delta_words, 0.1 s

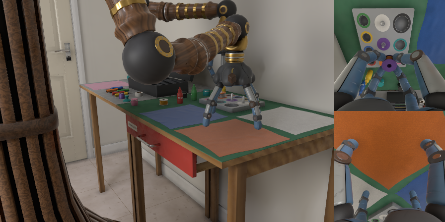R 211 275 936, 0 100 0, -49 0 87, 195, tips 0 -110 179, 109 0 179, 0 109 179, -109 0 179. L 243 201 1257, -1 100 0, -27 -1 -96, 33, tips 0 26 178, 27 0 178, 0 -27 178, -26 0 179. Base. Camera 1134, -1 26 97, 100 3 0

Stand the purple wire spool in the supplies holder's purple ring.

R right 0 tipaway 0 L right 26 down 10 near 11 tipright 1 close 15t500491495i486501493m500513493r515501493
